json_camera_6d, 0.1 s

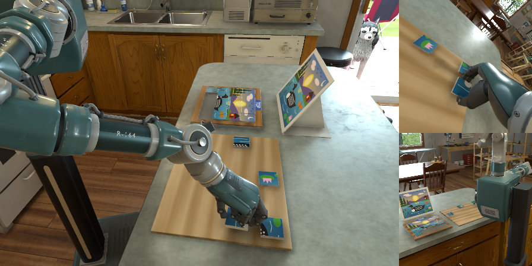R 85 184 599, 1 82 58, 98 12 -19, 46, tips 15 17 125, 24 77 126, 6 77 125, -10 40 60, -21 39 54. Base. Camera 1472, -2 -81 -58
{"arm": {"position": [0.085, 0.184, 0.599], "rotation": [0.220, -0.567, 0.794, 0.975, 0.117, -0.187], "gripper": 0.046, "thumb": [0.015, 0.017, 0.125], "index": [0.024, 0.077, 0.126], "middle": [0.006, 0.077, 0.125], "ring": [-0.010, 0.040, 0.060], "little": [-0.021, 0.039, 0.054]}, "base": [0.000, 0.000, 0.000]}

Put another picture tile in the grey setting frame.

{"arm": {"position": [0.083, 0.164, 0.604], "rotation": [0.220, -0.564, 0.796, 0.975, 0.148, -0.165], "gripper": 0.031, "thumb": [0.016, 0.024, 0.124], "index": [0.023, 0.073, 0.125], "middle": [0.006, 0.074, 0.124], "ring": [-0.010, 0.040, 0.058], "little": [-0.021, 0.040, 0.052]}, "base": [0.000, 0.000, 0.000]}
